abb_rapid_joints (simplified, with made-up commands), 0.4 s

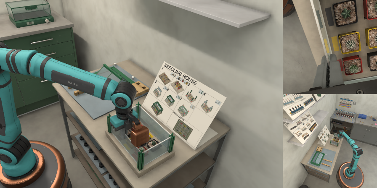R joints 58 6 97 0 77 42, 402 -556 123, -1 0 -100, 98 -18 -1, 2. Base. Camera -60 -1062 865, 60 54 -60, 69 -72 4
MoveAbsJ [58.4,5.8,96.9,-0.2,77.3,41.8], v10, fine, tool0;
g_MoveTo 2.5;
Set_base [0.0,0.0,0.0];

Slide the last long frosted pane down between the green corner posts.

MoveAbsJ [58.4,6.1,97.6,-0.2,76.4,41.7], v20, fine, tool0;
g_MoveTo 0.5;
